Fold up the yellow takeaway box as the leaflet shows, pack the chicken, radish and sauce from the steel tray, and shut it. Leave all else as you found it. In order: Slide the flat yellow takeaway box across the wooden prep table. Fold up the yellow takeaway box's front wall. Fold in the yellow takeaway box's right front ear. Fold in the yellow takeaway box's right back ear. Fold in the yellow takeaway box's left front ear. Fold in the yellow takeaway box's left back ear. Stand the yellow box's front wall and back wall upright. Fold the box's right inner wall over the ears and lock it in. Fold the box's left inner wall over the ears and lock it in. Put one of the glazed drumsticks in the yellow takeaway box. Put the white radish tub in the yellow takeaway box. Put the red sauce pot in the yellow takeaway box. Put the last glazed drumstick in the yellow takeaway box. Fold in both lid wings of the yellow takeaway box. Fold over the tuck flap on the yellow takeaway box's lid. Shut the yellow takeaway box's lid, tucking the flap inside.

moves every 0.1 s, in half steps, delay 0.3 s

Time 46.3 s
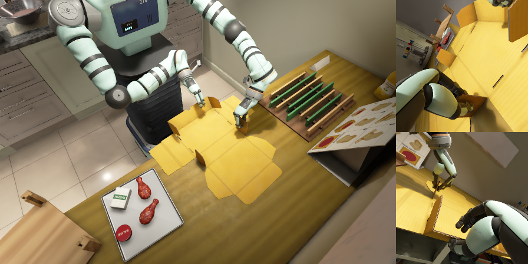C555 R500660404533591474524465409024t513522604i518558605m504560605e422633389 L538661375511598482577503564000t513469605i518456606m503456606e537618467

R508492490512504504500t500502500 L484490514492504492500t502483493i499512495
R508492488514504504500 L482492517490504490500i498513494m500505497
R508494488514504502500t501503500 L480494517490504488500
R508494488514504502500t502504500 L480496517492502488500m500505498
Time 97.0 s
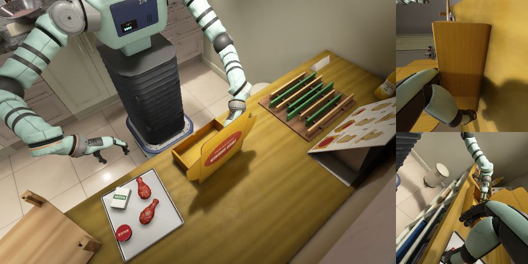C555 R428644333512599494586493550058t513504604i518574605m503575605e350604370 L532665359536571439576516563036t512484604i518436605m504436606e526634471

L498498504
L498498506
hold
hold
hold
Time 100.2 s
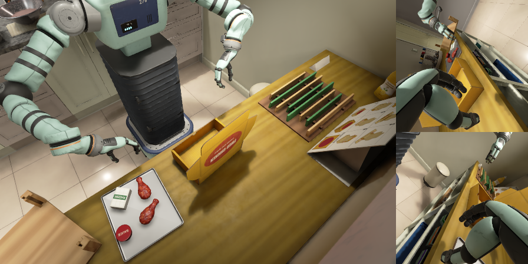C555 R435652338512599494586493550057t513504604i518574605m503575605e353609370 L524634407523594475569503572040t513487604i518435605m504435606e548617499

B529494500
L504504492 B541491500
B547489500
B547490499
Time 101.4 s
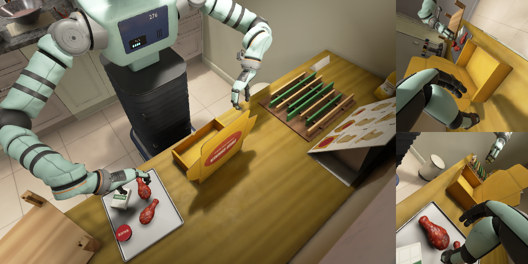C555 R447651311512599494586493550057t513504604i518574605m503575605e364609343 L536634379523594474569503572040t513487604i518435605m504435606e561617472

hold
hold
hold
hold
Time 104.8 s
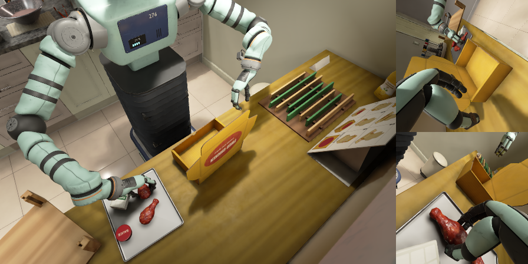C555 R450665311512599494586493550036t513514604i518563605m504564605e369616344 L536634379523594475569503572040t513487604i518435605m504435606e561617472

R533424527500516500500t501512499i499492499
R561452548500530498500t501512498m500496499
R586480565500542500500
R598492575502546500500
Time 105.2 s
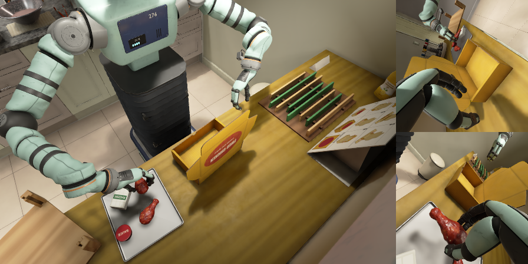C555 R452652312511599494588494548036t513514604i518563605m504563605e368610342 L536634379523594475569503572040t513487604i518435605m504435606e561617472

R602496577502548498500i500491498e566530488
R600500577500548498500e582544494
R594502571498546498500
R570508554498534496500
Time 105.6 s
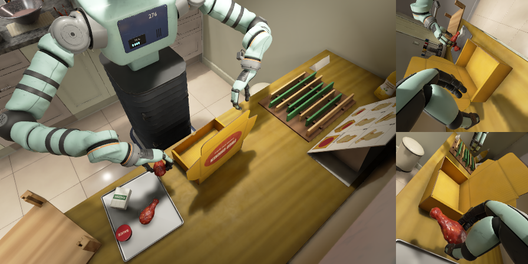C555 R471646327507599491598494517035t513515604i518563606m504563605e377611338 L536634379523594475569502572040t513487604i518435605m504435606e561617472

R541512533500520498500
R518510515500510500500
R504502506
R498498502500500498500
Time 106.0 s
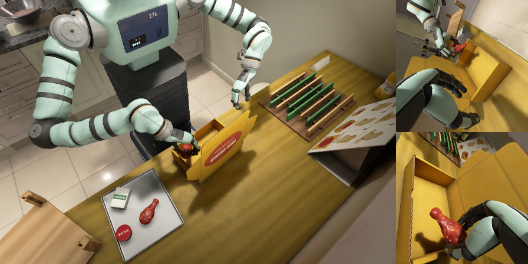C555 R489648340505599489599493487035t513515604i518562605m504563605e392619339 L537634379523594475569503572040t513487604i518435605m504435606e561617472

hold
hold
hold
hold
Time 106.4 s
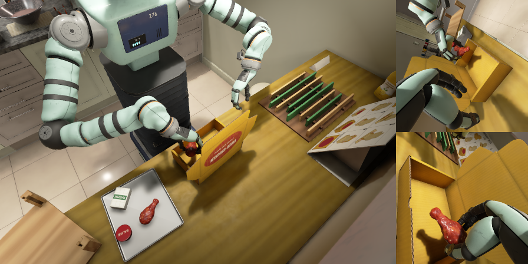C555 R490649341505599489599493485035t513515604i518562605m504563605e393620339 L536634379523594475569503572040t513487604i518435605m504435606e561617472

hold
R498498500
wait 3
R498510502
R498528502
R498546502
R498556502
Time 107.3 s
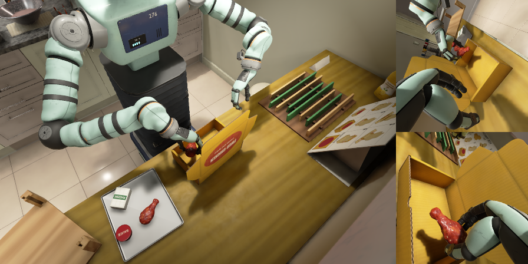C555 R490649341506599489599493485035t513515604i518562605m504563605e393620340 L536634379523594475569503572040t513487604i518435605m504435606e561617472

R498550502
R498538500
R498524502
R498512502
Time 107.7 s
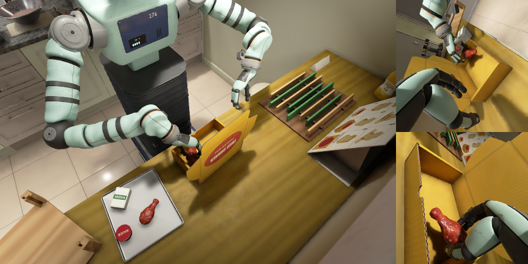C555 R490661341505599489599493485035t513515604i518562605m504563605e392626344 L536634379523594475569503572040t513487604i518435605m504435606e561617472

R498504502
hold
hold
R498494500t500509499i500494499m500497500
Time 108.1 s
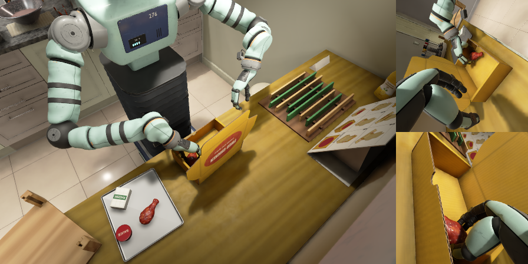C555 R490666341506599489599493485035t513515604i518562605m504563605e391628345 L536634379523594475569503572040t513487604i518435605m504435606e561617472

Rt500503500i500498500m500499500
R500494500t500499500i500501500m500501500
R500494502t500499500i500501500
R498494502t500499500i500502500m500502500
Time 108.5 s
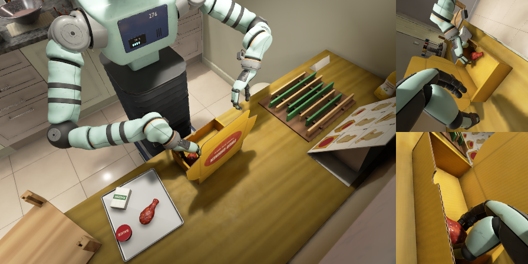C555 R490666341506599489599493485035t513514604i518562605m504563605e391628345 L536634379523594475569503572040t513487604i518435605m504435606e561617472

Rt500498500i500502500m500503500
Rt500497500i500504500m500504500
Ri500503500
Ri500503500
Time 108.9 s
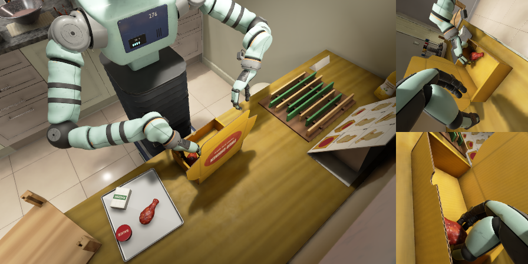C555 R490665341506599489599493485039t513512605i518565605m504564605e391628345 L536634379523594475569503572040t513487604i518435605m504435606e561617472

R498492502m500501500
R498478502
R498456500
R496426500
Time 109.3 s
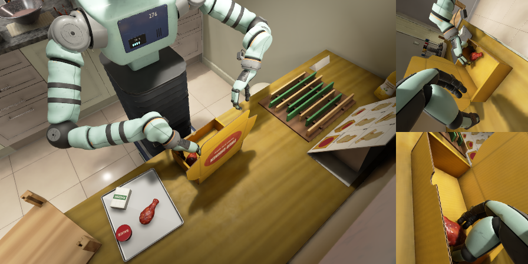C555 R490665341506599489599493485046t513510605i518568605m504568605e391627345 L536634379523594475569503572040t513487604i518435605m504435606e561617472

R484412492
R455432475
R425460458500498502500
R402482447
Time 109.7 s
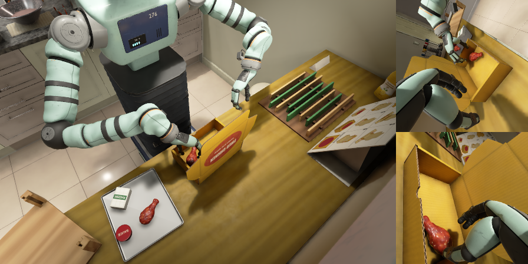C555 R489651340506599488599493485046t513509605i518569605m504568605e391620340 L537634379523594475569503572040t513487604i518435605m504435606e561617472

R390496441502498500500e394460517
R388500439
R390500439500498500500
R390500439
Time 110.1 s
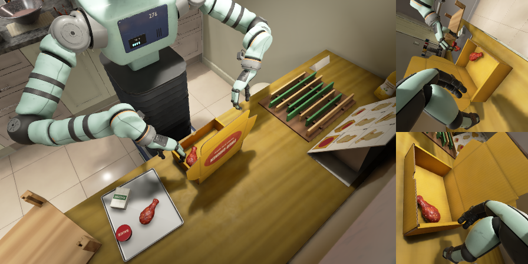C555 R469646329506599489599493486046t513509605i518569605m504568605e370610340 L536634379523594475569503572040t513487604i518435605m504435606e561617472

R390502439500498502500
R392502441e449458532
R406508449
R437518466498498500500
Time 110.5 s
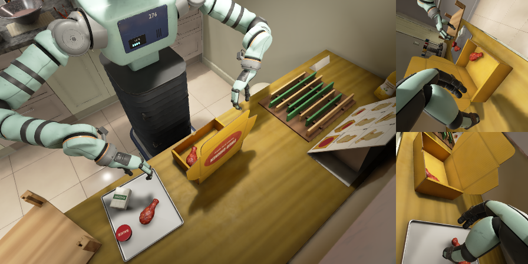C555 R447647316506599489599492487046t513509605i518569605m504568605e355600346 L536634379523594475569503572040t513487604i518435605m504435606e561617472

R465520483
hold
hold
R500496502
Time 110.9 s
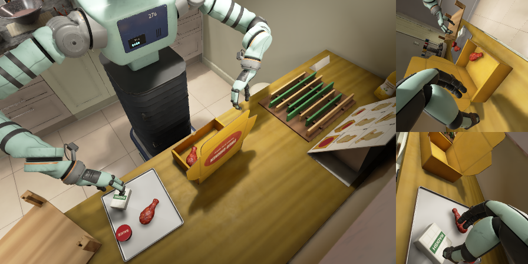C555 R430651306506599489599492489046t513509605i518569605m504568605e345595352 L536634379523594475569503572040t513487604i518435605m504435606e561617472

hold
hold
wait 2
R502496504
hold
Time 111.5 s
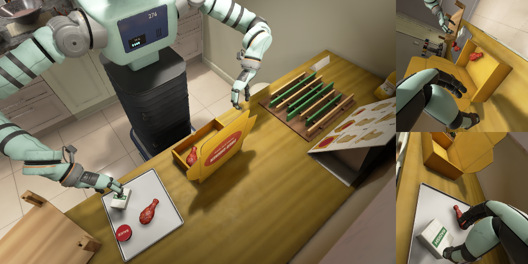C555 R429651306506599489599493488046t513509605i518569605m504568605e345595352 L536634379523594475569503572040t513487604i518435605m504435606e561617472

R500496504
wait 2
R502502502t500499500i500502500m500502500
R506510502t500493500i500507500m500508500
R508520502t500492500i500508500m500508500
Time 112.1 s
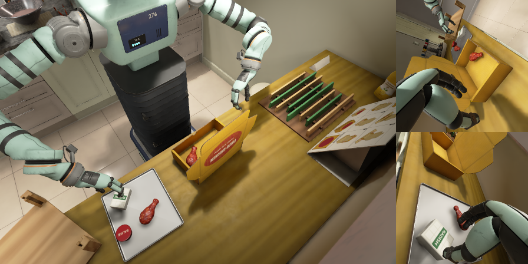C555 R430651306506599489599493489046t513509605i518569605m504568605e345595352 L536634379523594475569503572040t513487604i518435605m504435606e561617472

R508528502
R506530502
R504532502
R502530502
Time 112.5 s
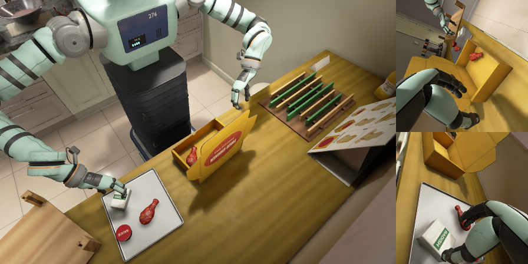C555 R431655306506599489599493489059t513503605i518576606m504575605e347599352 L536634379523594475569503572040t513487604i518435605m504435606e561617472

R500530502
R500524502
R500514502
R500506502
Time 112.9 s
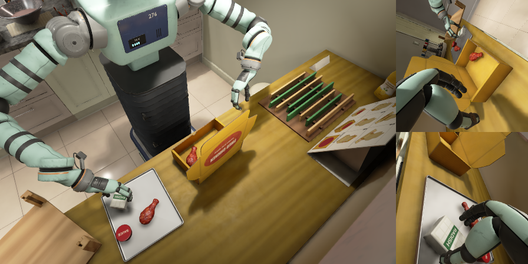C555 R432661306506599489599493489062t513502605i518577605m504576605e348603352 L536634379523594475569503572040t513487604i518435605m504435606e561617472

hold
hold
hold
Rt500505500i499496500m500495500
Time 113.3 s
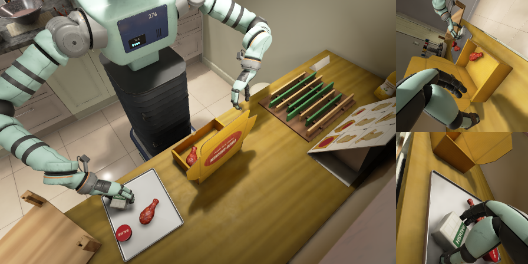C555 R432666306506599489599493489062t513501605i518577605m504576605e349606353 L536634379523594475569503572040t513487604i518435605m504435606e561617472

hold
Rt500505500i500496500m500495500
Rt500504500i500496500m500495500
Rt500504500i500496500m500495500
Rt500504500i500495500m500495500
Rt500504500i500495500m500495500
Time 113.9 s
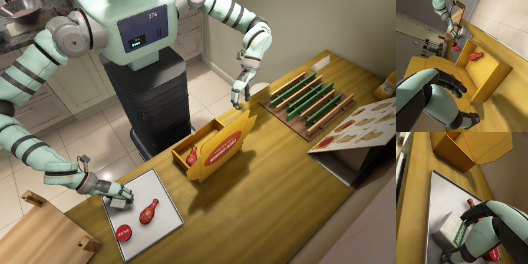C555 R432666306506599489599493489054t513506605i518573605m504572605e349606353 L536634379523594475569503572040t513487604i518435605m504435606e561617472

Rt500499500i500495500m500501500
Rt499500500i500500499m500499500
Rt500506500i500498500m500498500
Rt500512499i500495499m500496499
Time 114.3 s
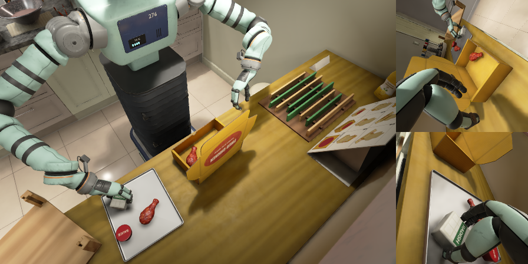C555 R432666306506599489599493489046t513509605i518568606m504567605e349606353 L536634379523594475569503572040t513487604i518435605m504435606e561617472

Rt501514498i500493499m500496499
R498490502i500493499m500495499
R500482502i500492499m500494499
R500462502
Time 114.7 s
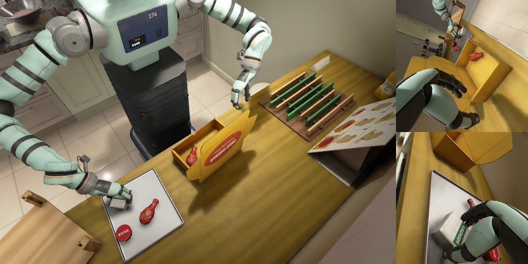C555 R432666306506599489599493489044t513510605i518567605m504567605e349606353 L536634379523594475569503572040t513487604i518435605m504435606e561617472

R500434502t500513499
R510418508500496502500
R532420515500490500500
R563440526500482500500
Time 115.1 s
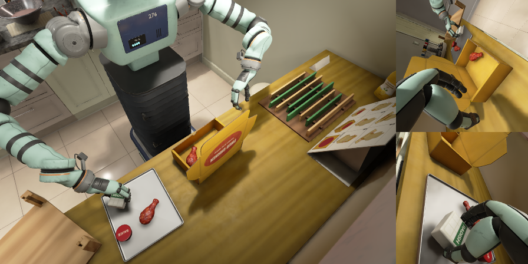C555 R432658306506599489599493488044t513510604i518567605m504567605e347601352 L536634379523594475569502572040t513487604i518435605m504435606e561617472

R593470539500474500500
R611490547500468500500
R618496551500466500500
R618496555500468498500
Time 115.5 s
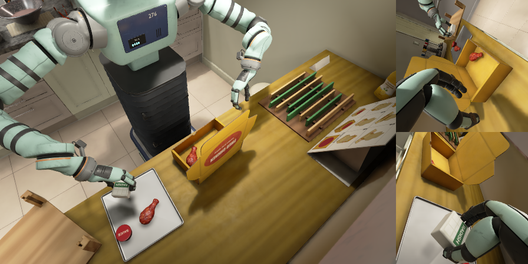C555 R442646310506599489600493499044t513510605i518566605m504567605e350597348 L536634379523594475569502572040t513487604i518435605m504435606e561617472

R614496557500472498500
R614496557500476500500
R614496557500476500500
R612496557500476498500
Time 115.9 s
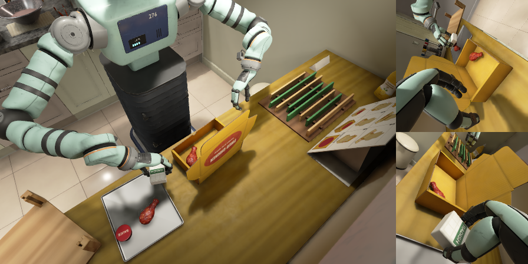C555 R471646323509599491596494526044t513510605i518566605m504567605e375608338 L536634379523594475569502572040t513487604i518435605m504435606e561617472

R610498555500478498500
R591504547500482498500
R561514532500488498500
R531514517500494498500
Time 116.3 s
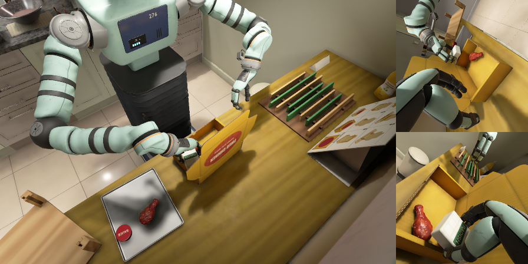C555 R497646335510599493590494543044t513510605i518567605m504567605e401612335 L536634379523594475569502572040t513487604i518435605m504435606e561617472

hold
hold
hold
hold
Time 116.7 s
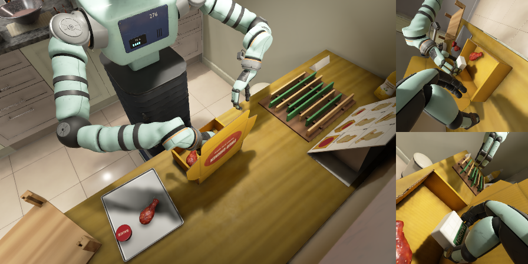C555 R506649340511599494587494549044t513510605i518567605m504567605e410614337 L537634379523594475569503572040t513487604i518435605m504435606e561617472

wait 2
R496498500t502513499
hold
R498496500
hold
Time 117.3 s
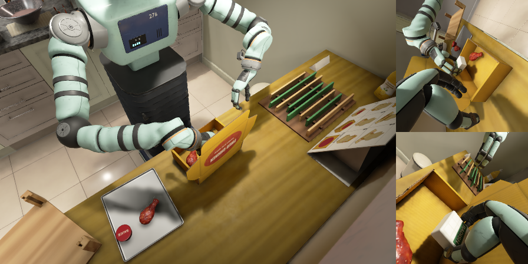C555 R506649339511599494587493548044t513510605i518567605m504567605e410614337 L537634379523594475569503572040t513487604i518435605m504435606e561617472

hold
R498510502
R498528502t499513498
R498546502
R498556502
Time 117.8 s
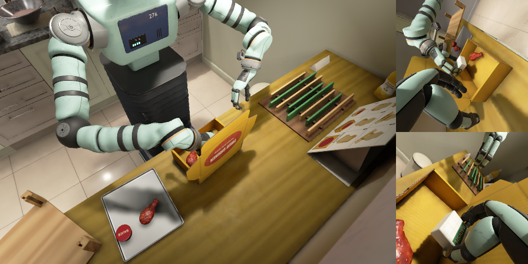C555 R506649339511599494587493548044t514510605i518567605m504566605e410614337 L537634379523594475569503572040t513487604i518435605m504435606e561617472

R498550502
R498536502
R498522502
R498512502
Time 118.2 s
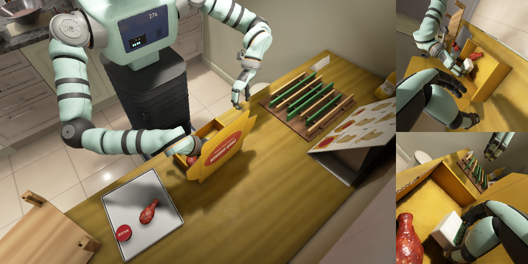C555 R506661339511599494587493548044t513510604i518566605m504566605e410621341 L537634379523594475569503572040t513487604i518435605m504435606e561617472

R498504502
hold
hold
hold
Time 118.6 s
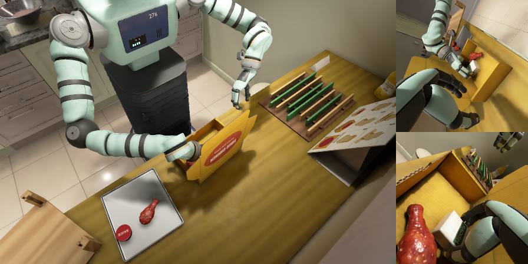C555 R506666339511599494587493548044t513510604i518566605m504566605e410622342 L536634379523594475569503572040t513487604i518435605m504435606e561617472

hold
Rt500507500i500496500m500497500
R498494500t499500500i500499500m500499500
Rt500499500i500501500m500501500
R498494502t500499500i500502500m500502500
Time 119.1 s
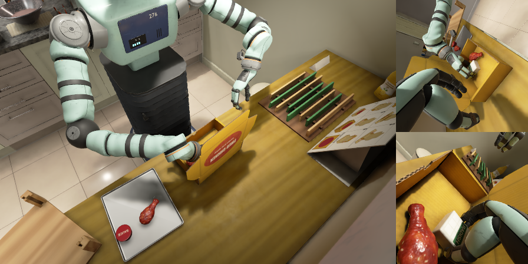C555 R506666339511599494587493548044t513510604i518567605m504566605e410622342 L537634379523594475569503572040t513487604i518435605m504435606e561617472

R498494502t500499500i500503500m500503500
Rt500498500i500503500m500503500
Rt500497500i500503500m500503500
Rt500498500i500503500m500503500
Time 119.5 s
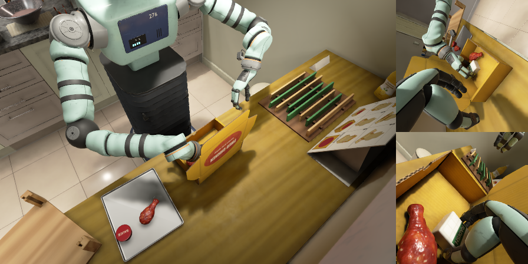C555 R505666339511599494587493548048t513507605i518569605m503569605e410622342 L536634379523594475569503572040t513487604i518435605m504435606e561617472

R498494500
R498484502
R498466502t500501500
R496438500
R492416496
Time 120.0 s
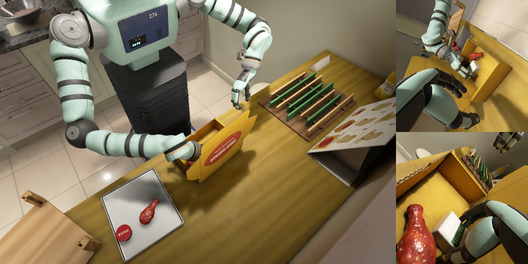C555 R506664339511599494587493548054t513505605i518572605m503572605e410622341 L537634379523594475569503572040t513487604i518435605m504435606e561617472

R471424483498504500500
R445446466496508500500
R420472448496512500500
R406490437494514500500
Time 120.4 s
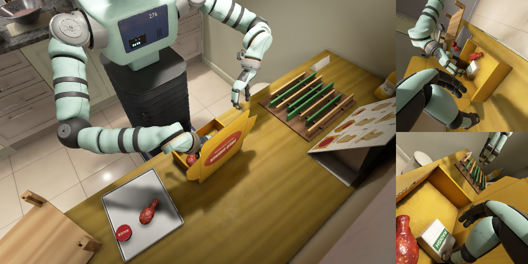C555 R503650337511599493588494547053t513506605i518572605m503572605e407614337 L537634379523594475569503572040t513487604i518435605m504435606e561617472

R400498433492516500500
R400500433492516500500e418492510
R404500431492514502500
R408500427492514502500
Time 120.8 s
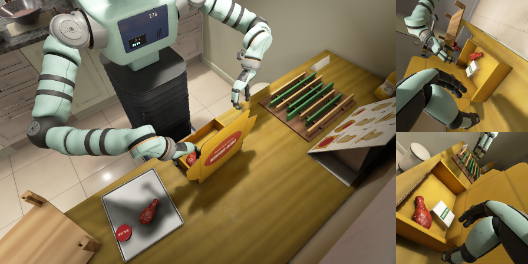C555 R483646324510599487593495538053t513506605i518572605m503572605e388610335 L536634379523594475569503572040t513487604i518435605m504435606e561617472

R414500421492516502500
R417500414492516500500
R417500414492514500500
R417500416492514502500
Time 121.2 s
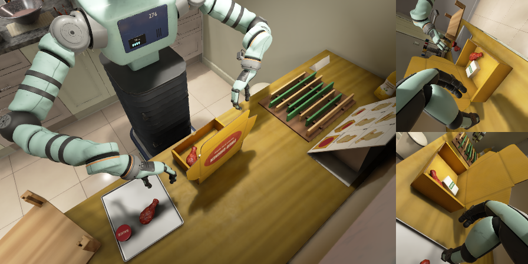C555 R463647307508598480596498527053t513506605i518572605m503572605e372607338 L536634379523594475569503572040t513487604i518435605m504435606e561617472

R422502418492514502500
R428506424492512500500
R448512446494510500500
R471518471
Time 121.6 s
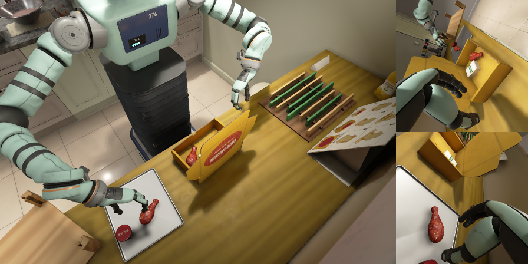C555 R447647289505597475598499518053t513506605i518572605m503572605e367604340 L536634379523594475569503572040t513487604i518435605m504435606e561617472

R488512490498502502500
R498502500
hold
hold
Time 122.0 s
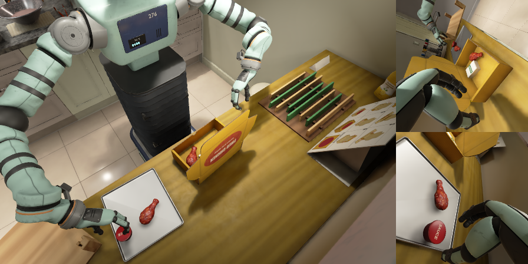C555 R437651278504596472599500512053t513506605i518572605m503572605e366606341 L536634379523594475569503572040t513487604i518435605m504435606e561617472

hold
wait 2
R502496504
hold
hold
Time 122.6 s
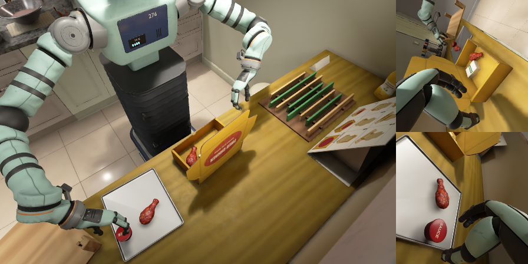C555 R437651278503596472599500512053t513506605i518572605m503572605e366606341 L536634379523594475569503572040t513487604i518435605m504435606e561617472

hold
R502504504t500497500i500503500m500503500
R506512504
R510522504498500500500
R510530504
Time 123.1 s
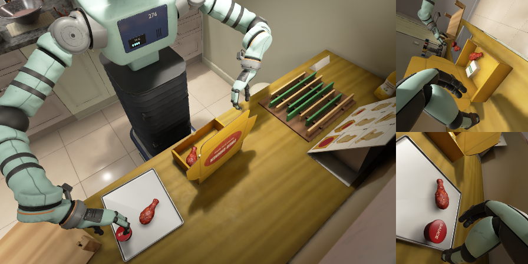C555 R437651278503596472599500512053t513506605i518572605m503572605e366606341 L536634379523594475569503572040t513487604i518435605m504435606e561617472

R508532504
R504530504
R502528504
R500526502
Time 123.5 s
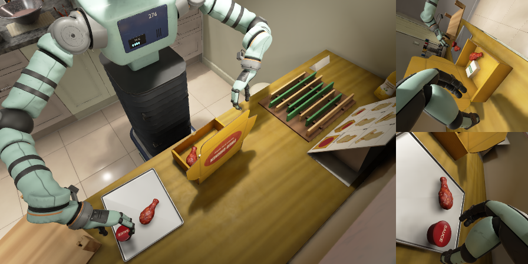C555 R439658279503596471599500512059t513503605i518575605m503575605e368610341 L536634379523594475569503572040t513487604i518435605m504435606e561617472

R498520502
R500512502
R500504502
hold
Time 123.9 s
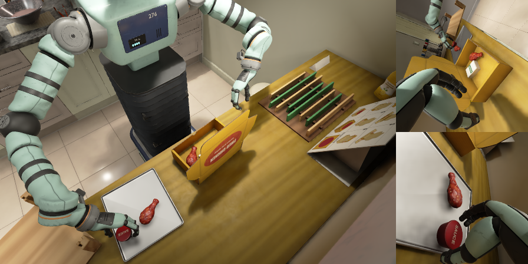C555 R440664279503596471599500512059t513503605i518575605m503575605e369613342 L536634379523594475569503572040t513487604i518435605m504435606e561617472

hold
Rt500503500i500496500m500497500
Rt500505500i500494500m500495500
Ri500494500m500495500
Rt500505500i500495500m500495500
